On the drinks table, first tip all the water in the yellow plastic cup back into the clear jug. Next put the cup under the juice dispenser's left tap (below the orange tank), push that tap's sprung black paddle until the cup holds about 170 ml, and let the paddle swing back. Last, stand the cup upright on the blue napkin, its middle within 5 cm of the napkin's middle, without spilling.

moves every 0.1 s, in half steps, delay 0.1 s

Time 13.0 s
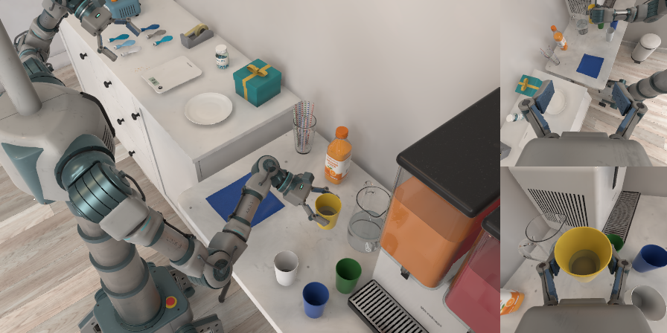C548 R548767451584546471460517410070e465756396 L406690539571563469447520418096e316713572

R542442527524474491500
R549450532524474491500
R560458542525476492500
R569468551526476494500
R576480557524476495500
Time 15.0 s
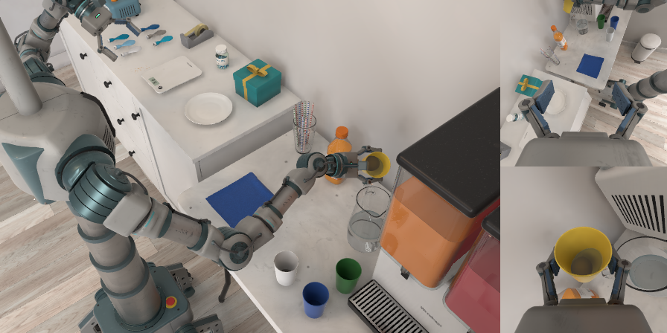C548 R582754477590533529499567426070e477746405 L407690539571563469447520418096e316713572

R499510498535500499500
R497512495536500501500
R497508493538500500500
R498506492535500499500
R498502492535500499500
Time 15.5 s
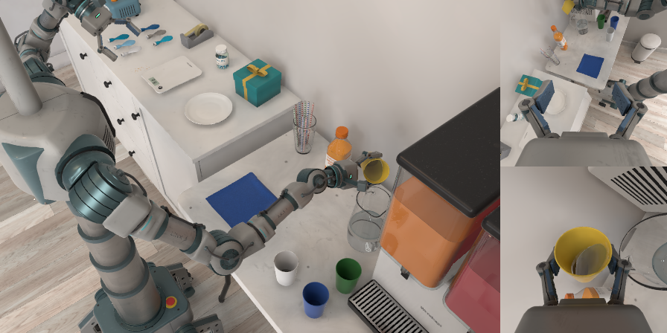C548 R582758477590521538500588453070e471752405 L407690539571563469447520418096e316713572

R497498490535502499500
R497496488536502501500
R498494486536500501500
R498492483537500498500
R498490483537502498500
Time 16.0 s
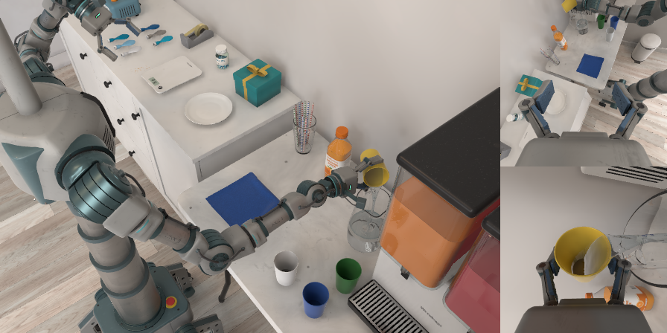C548 R582758474590505543500599489070e463757410 L406690539571563469447520418096e316713572

R498488483535502499500
R498490483535500499500
R498494483536500501500
R498494483536500501500
R498494487530500499500
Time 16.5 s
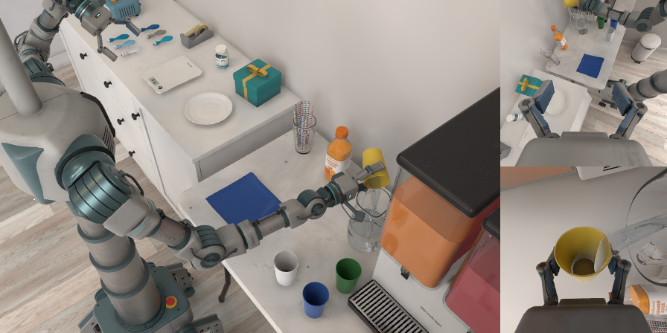C548 R582756471590492542500598519070e460759414 L406690539571563469447520418096e316713572

R499496489526500499500
R498496492520500499500
R498496492512502501500
hold
R500496496502500499500
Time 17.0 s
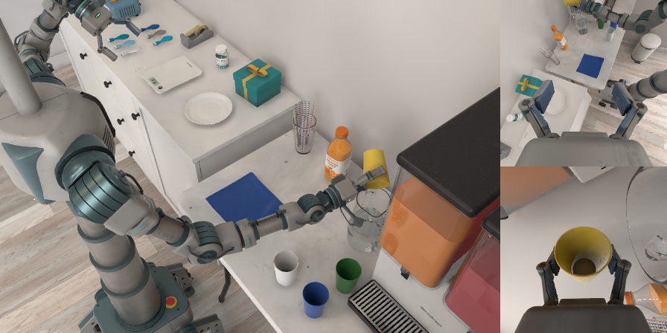C548 R582755469590484539500593537070e458760417 L406690539571563469447520418096e316713572

hold
hold
hold
hold
hold
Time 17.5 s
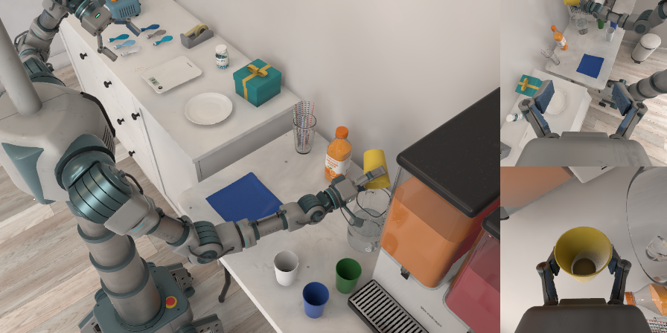C548 R582755469590483540501593537070e458760417 L406690539571563469447520418096e316713572

hold
hold
hold
hold
hold
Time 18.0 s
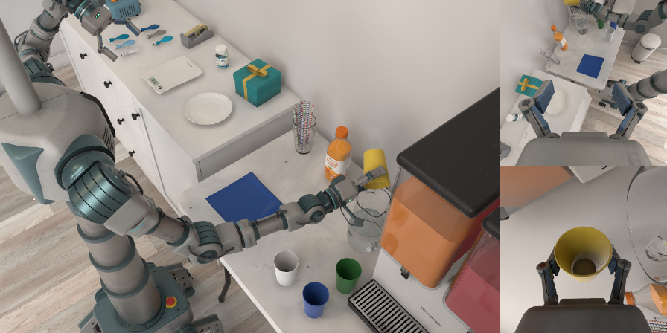C548 R582755469590483540501593537070e458760417 L406690539571563469447520418096e316713572

hold
R499498498496500500500
R498496501491500500500
R500494504483500502500
R499492507476498501500
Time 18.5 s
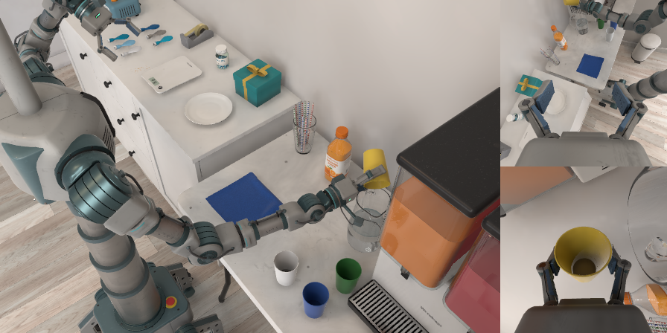C548 R582755469590485540501595533070e458760417 L406690539571563469447520418096e316713572

R495490509469498500500
R490490507465500501500
R480486505463500502500
R471486505462498500500
R466486503462498500500e503500461
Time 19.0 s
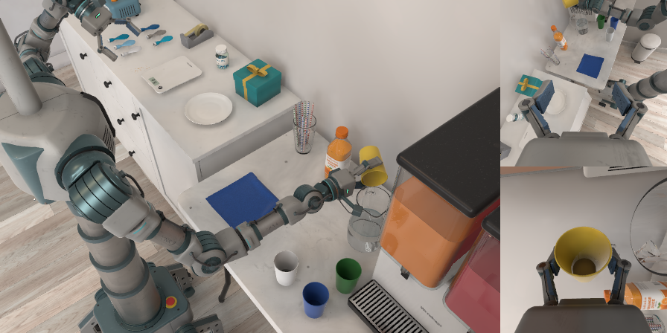C548 R579753472590500543500600501070e460760409 L407690539571563469447520418096e316713572

R462484499464498499500e502500463
R458486496464498499500e505496455
R457490490463498498500
R461496479463494498500
R464502466465492497500
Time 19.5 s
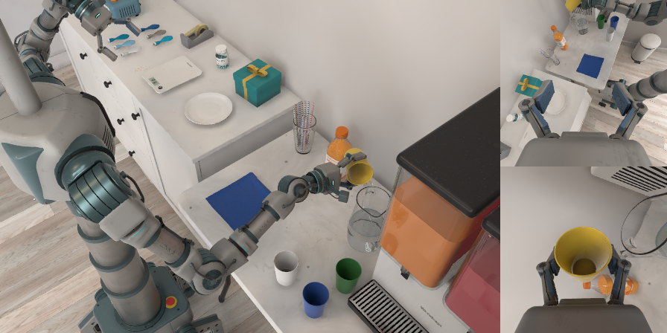C548 R567751471590515542501594466070e460759397 L406690539571563469447520418096e316713572

R467508454466490494500
R470516443466486494500
R473522435466484494500
R475526430468482493500
R475528425468482493500
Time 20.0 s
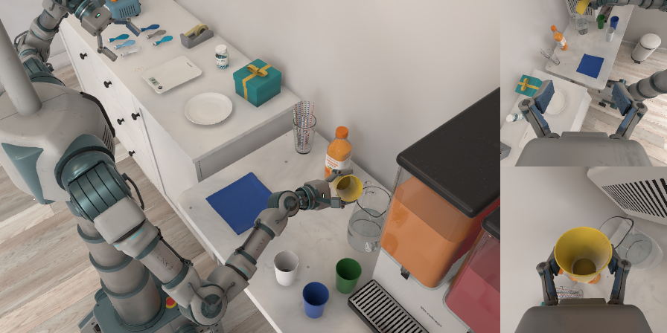C548 R559756458586525545511577437070e462752373 L406690539571563469447520418096e316713572

R475528425468482493500
R475528425468482493500
R475528425468482493500
R478528426468482493500
R481526425468482493500
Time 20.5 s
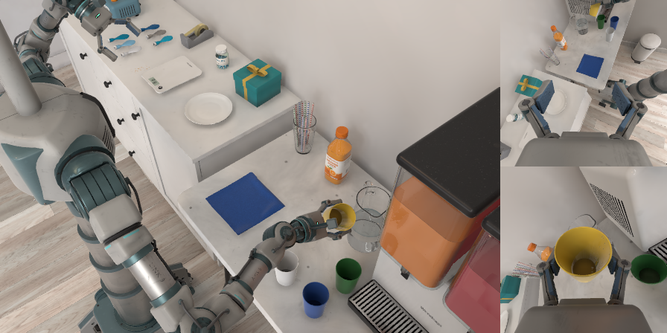C548 R552765438579534550528554420070e461736349 L407690538571563469447520418096e316713572

R490526420467484491500
R502524417468482489500
R515522415470482488500
R528518411472482487500
R540516408472482487500
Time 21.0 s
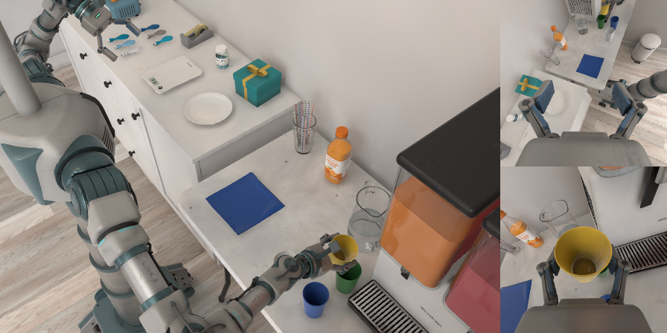C548 R554773413574542552548522415070e460716335 L407690538571563469447520418096e316713572

R547516409473482486500
R550516420478486486500
R553514435484490490500
R559512452488494494500
R560512469
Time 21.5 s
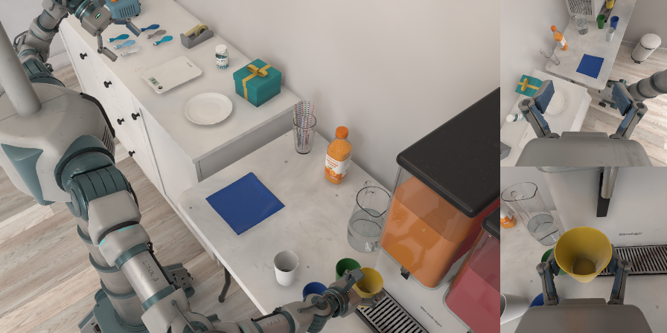C548 R567777394572544554559502420070e462716336 L407690538571563469447520418096e316713572

R545508483
R527504491
R511498495
L494498501
hold
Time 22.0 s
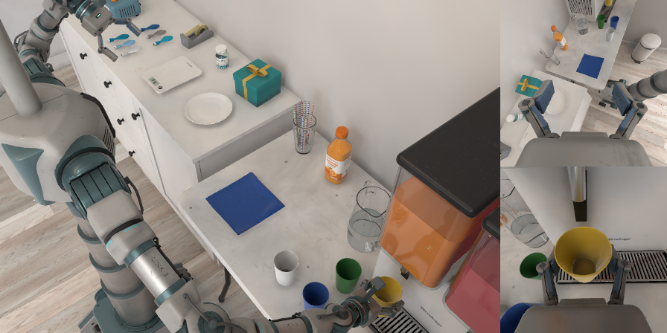C548 R577780390572544553559501420070e468720343 L407690538571563469447520418096e316713572

hold
hold
hold
R496494502
R495494504
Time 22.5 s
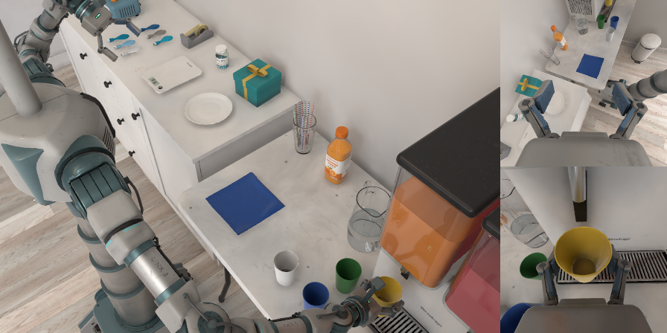C548 R577780391572544553559501419070e468720343 L407690538571563469447520418096e316713572

hold
hold
hold
R496496500
hold
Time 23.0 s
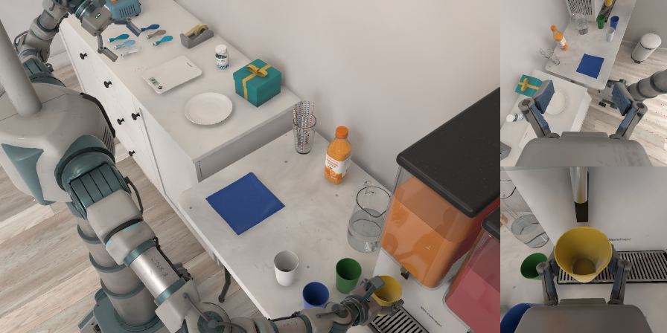C548 R577779391572544553559501419070e468720343 L407690538571563469447520418096e316713572

hold
hold
hold
hold
R506492508
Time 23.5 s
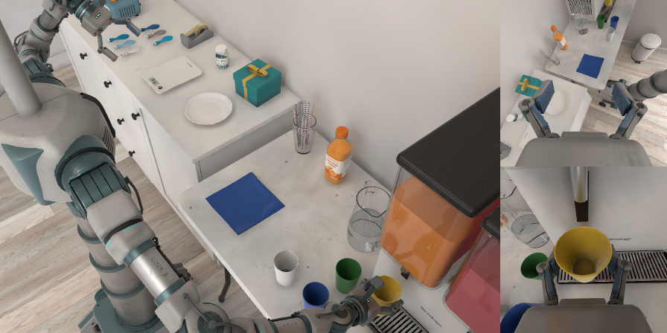C548 R576780391572544553559501419070e468720343 L407690538571563469447520418096e316713572

R516486515
R523486520499500498500
R526486523
R525490524
R523492520
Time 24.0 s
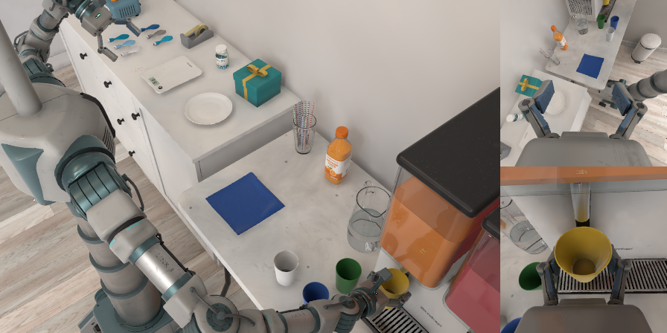C548 R583777396572544553559500420070e473720348 L407690538571563469447520418096e316713572

R519494515
R516494515
R512494512
hold
hold
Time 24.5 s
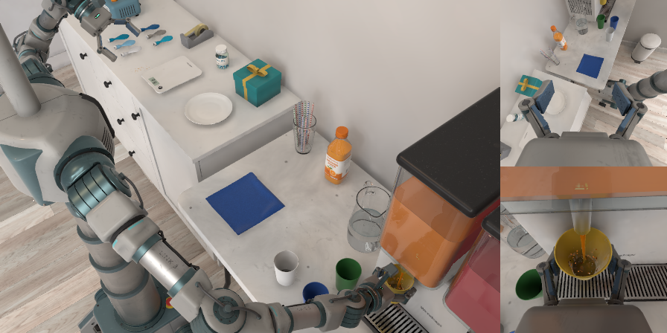C548 R586778398572544553559500419070e475722351 L407690538571563469447520418096e316713572

hold
hold
hold
hold
hold
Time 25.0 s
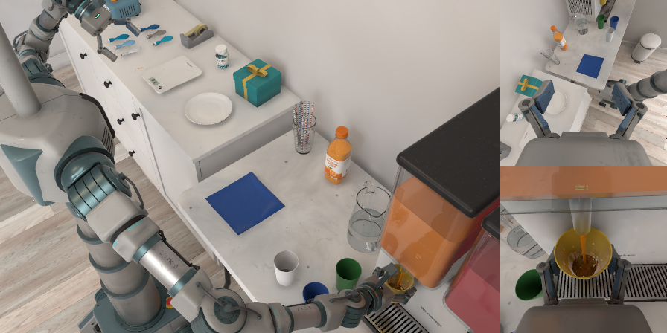C548 R586778398572544553559500419070e475722351 L407690538571563469447520418096e316713572

hold
hold
hold
hold
hold
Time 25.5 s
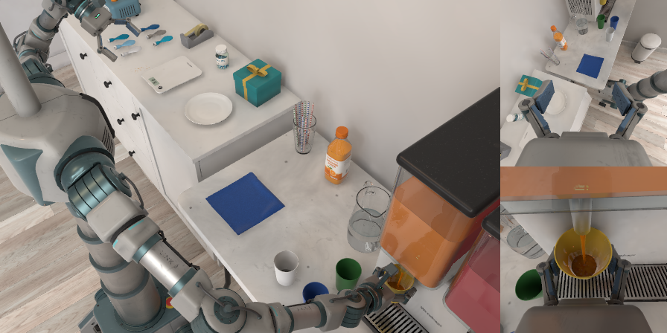C548 R586778398572544553559500419070e475722351 L407690538571563469447520418096e316713572

hold
hold
hold
hold
hold
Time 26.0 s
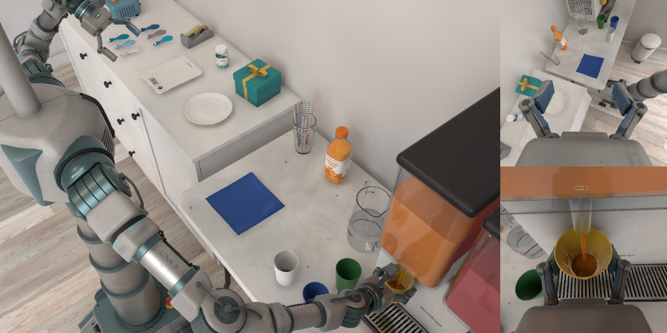C548 R586778398572544553559500419070e475722351 L407690538571563469447520418096e316713572

hold
hold
hold
hold
hold
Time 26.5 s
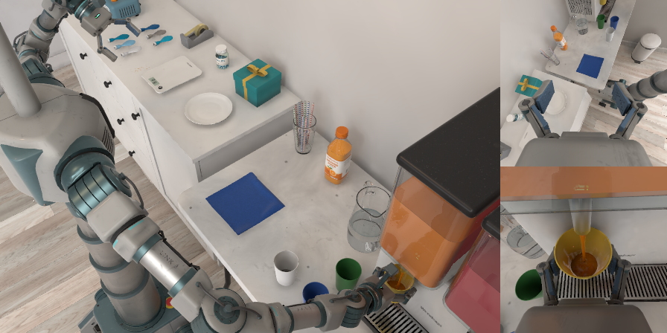C548 R586778398572544553559500419070e475722351 L407690538571563469447520418096e316713572

hold
hold
hold
hold
hold
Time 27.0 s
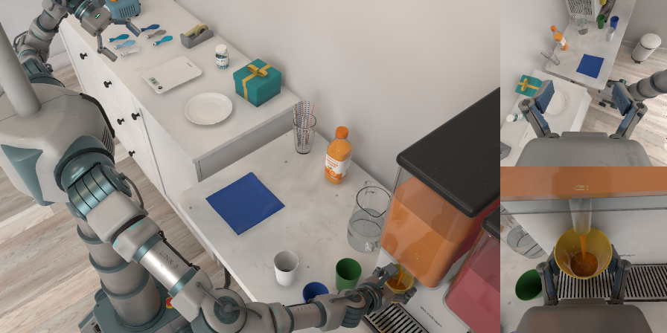C548 R586778398572544553559500419070e475722351 L407690538571563469447520418096e316713572

hold
hold
hold
hold
hold
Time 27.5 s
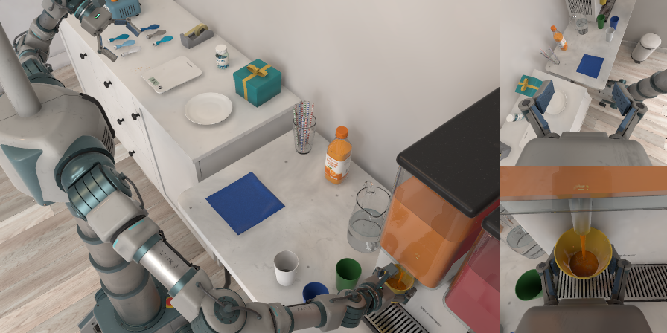C548 R586778398572544553559500419070e475722351 L407690538571563469447520418096e316713572

hold
hold
hold
hold
hold
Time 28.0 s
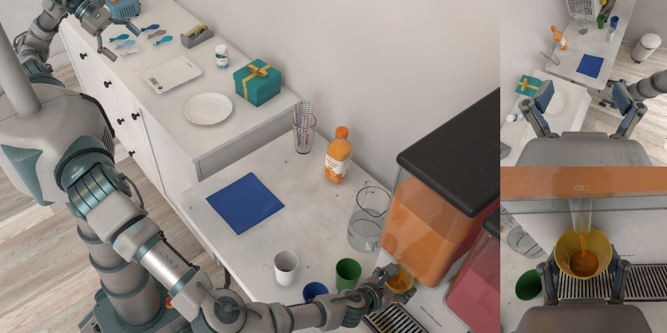C548 R586778398572544553559500419070e475722351 L407690538571563469447520418096e316713572

hold
hold
hold
hold
hold
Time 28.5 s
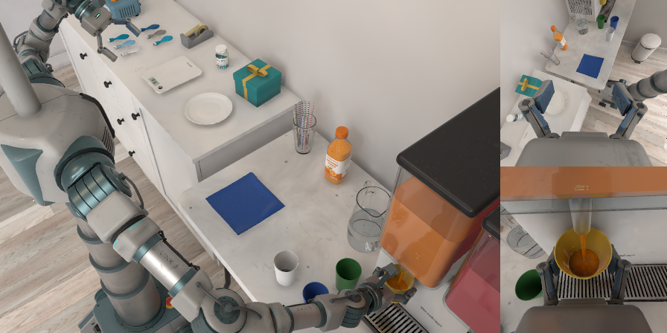C548 R586778398572544553559500419070e475722351 L407690538571563469447520418096e316713572

hold
hold
hold
hold
hold
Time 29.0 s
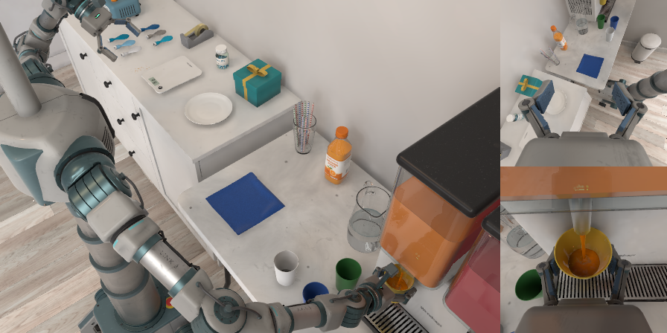C548 R586778398572544553559500419070e475722351 L407690538571563469447520418096e316713572

hold
hold
hold
hold
hold
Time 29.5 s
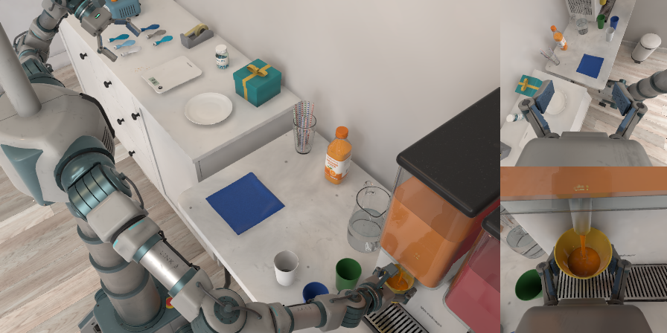C548 R586778398572544553559500419070e475722351 L407690538571563469447520418096e316713572

hold
hold
hold
hold
hold
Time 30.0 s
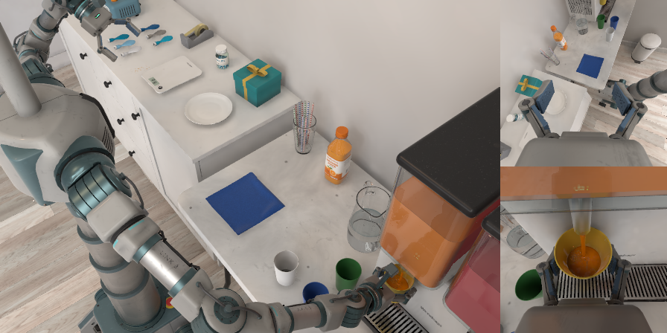C548 R586778398572544553559500419070e475722351 L407690538571563469447520418096e316713572

hold
hold
hold
hold
hold
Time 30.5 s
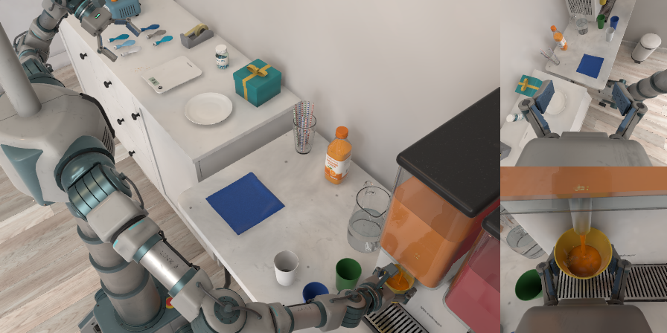C548 R586778398572544553559500419070e475722351 L407690538571563469447520418096e316713572

hold
hold
hold
hold
hold
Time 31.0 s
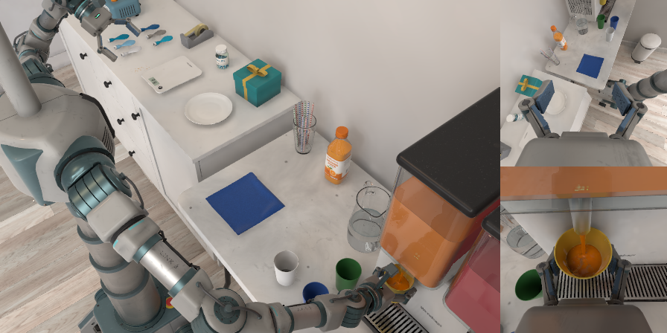C548 R586778398572544553559500419070e475722351 L407690538571563469447520418096e316713572

hold
hold
hold
hold
hold
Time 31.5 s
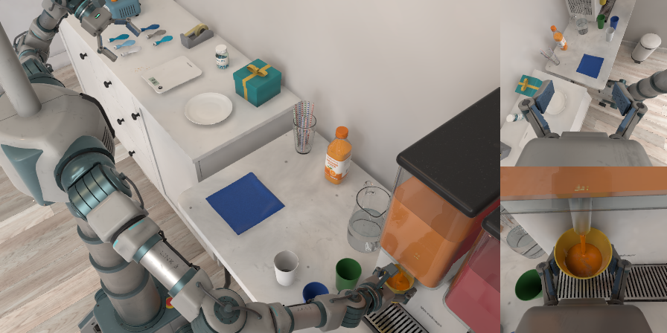C548 R586778398572544553559500419070e475722351 L407690538571563469447520418096e316713572

hold
hold
R503490505
R493488499
R484488490
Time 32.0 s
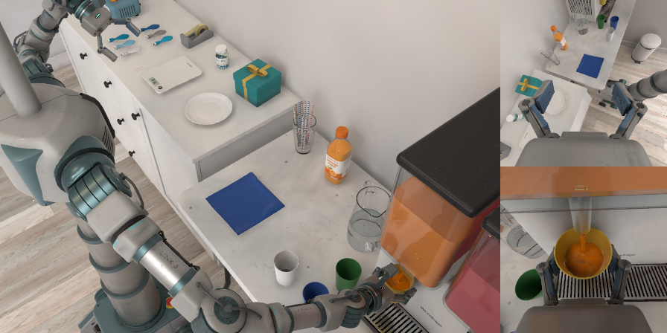C548 R586778398572544553559500419070e475722351 L407690538571563469447520418096e316713572

R481488489
R485490492
R489492496
hold
hold
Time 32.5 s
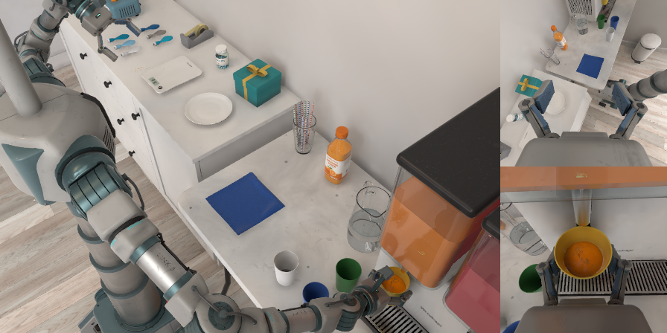C548 R582777396572544553559500420070e473720347 L407690538571563469447520418096e316713572

hold
hold
hold
hold
hold
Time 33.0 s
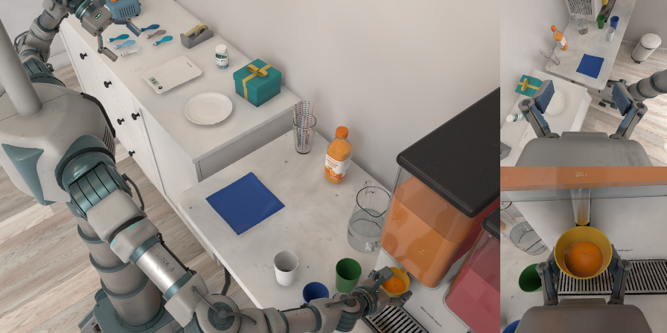C548 R582777396572544553559500420070e472720347 L407690538571563469447520418096e316713572

hold
hold
hold
hold
hold
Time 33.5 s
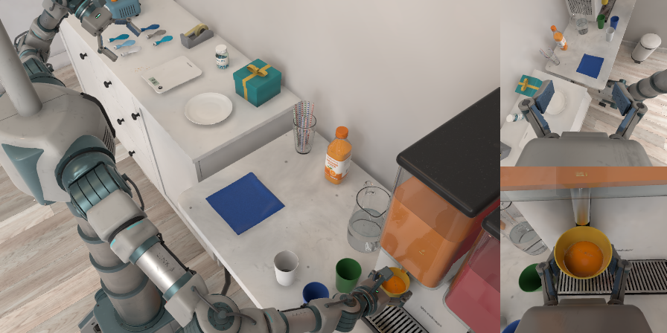C548 R582777396572544553559500420070e472720347 L407690538571563469447520418096e316713572

hold
hold
hold
hold
hold
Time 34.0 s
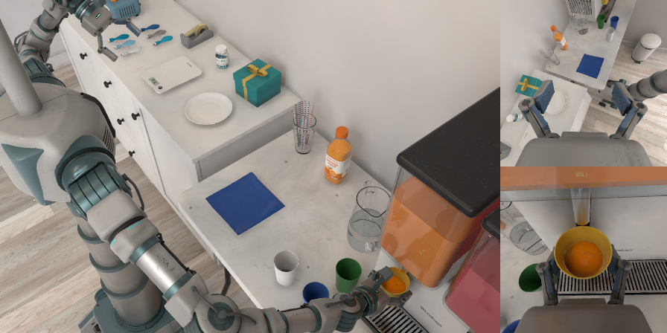C548 R582777396572544553559500420070e472720347 L407690538571563469447520418096e316713572

hold
hold
hold
hold
hold
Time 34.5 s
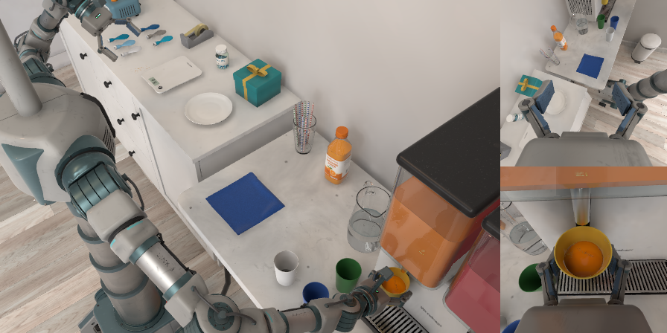C548 R582777396572544553559500420070e472720347 L407690538571563469447520418096e316713572

hold
hold
hold
hold
hold
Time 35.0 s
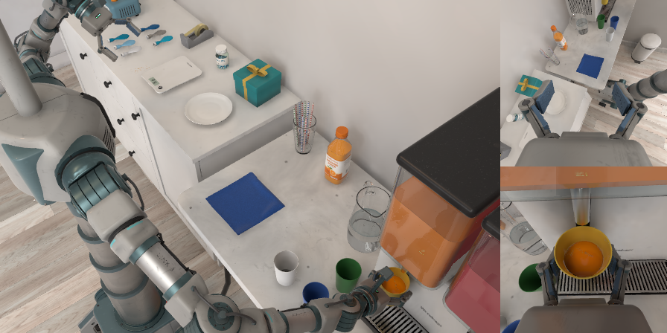C548 R582777396572544553559500420070e472720347 L407690538571563469447520418096e316713572

hold
hold
hold
hold
hold
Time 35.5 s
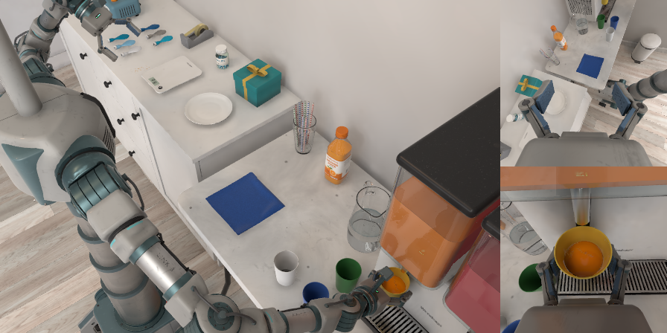C548 R582777396572544553559500420070e472720347 L407690538571563469447520418096e316713572

hold
hold
hold
hold
hold
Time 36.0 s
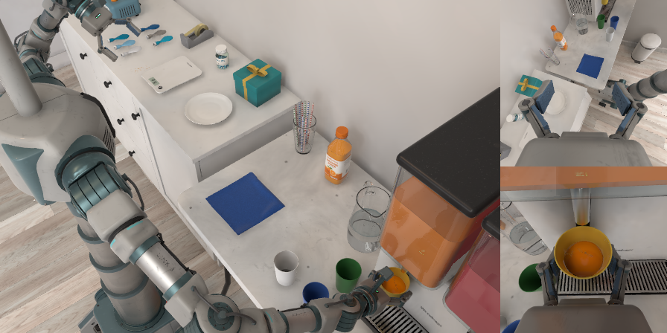C548 R582777396572544553559500420070e472720347 L407690538571563469447520418096e316713572

hold
hold
hold
hold
R487494495498500501500
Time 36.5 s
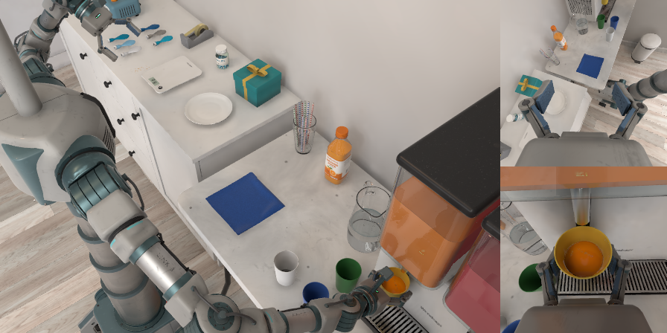C548 R582777396572544553559500420070e472720347 L407690538571563469447520418096e316713572

R474496488496500502500
R457494485494498505500
R443494488492498506500
R433490512494496505500
R430488545497492504500
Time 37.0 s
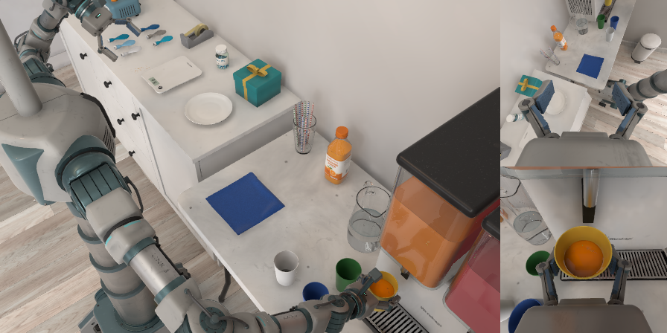C548 R573777393570550551560498420070e469713340 L407690538571563469447520418096e316713572

R431488569498490501500
R433486583500490500500
R435486587500490500500
R436488588500488500500
R436488588500488500500e509506509
